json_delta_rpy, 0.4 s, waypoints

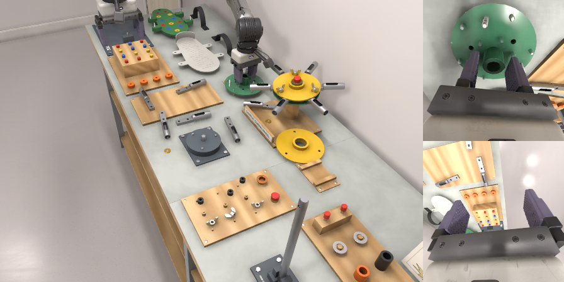R 556 -217 284, 0 0 -100, 0 -100 0, 94. L 573 186 53, 0 0 -100, 9 -100 0, 46. Base. Camera 1512 -400 756, -66 32 -68, 43 90 0

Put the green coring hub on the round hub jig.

{"right": {"position": {"x": 0.1, "y": 0.1, "z": 0.0}}, "left": {"position": {"x": 0.0, "y": 0.0, "z": -9.0}, "rotation": {"roll": 0.0, "pitch": -0.1, "yaw": 0.0}, "grip": 0.07}}
